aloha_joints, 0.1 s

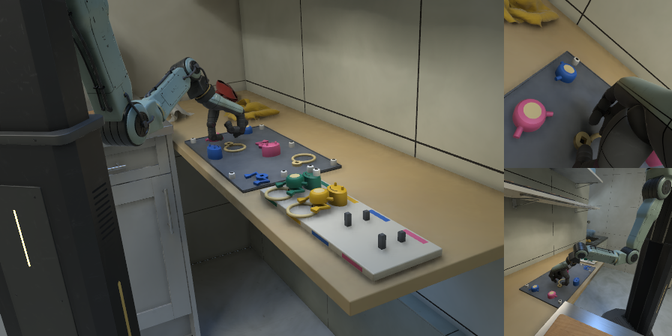R joints 3 9 96 -25 -79 44, 613 -94 25, -1 1 -100, 68 -73 -2, 20, tips 22 29 128, 23 84 131, 8 52 90, -13 48 80. Torso joints 726. Base. Camera -778 -619 493, 89 29 -36, 28 -96 -8
[0.045, 0.154, 1.680, -0.435, -1.378, 0.764, 0.18, 0.022, 0.029, 0.128, 0.023, 0.084, 0.131, 0.008, 0.052, 0.090, -0.013, 0.048, 0.080, 0.726, 0.000, 0.000, 0.000]

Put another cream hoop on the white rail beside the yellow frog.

[0.044, 0.152, 1.664, -0.436, -1.362, 0.773, 0.18, 0.022, 0.029, 0.128, 0.023, 0.084, 0.130, 0.008, 0.052, 0.090, -0.013, 0.049, 0.080, 0.726, 0.000, 0.000, 0.000]
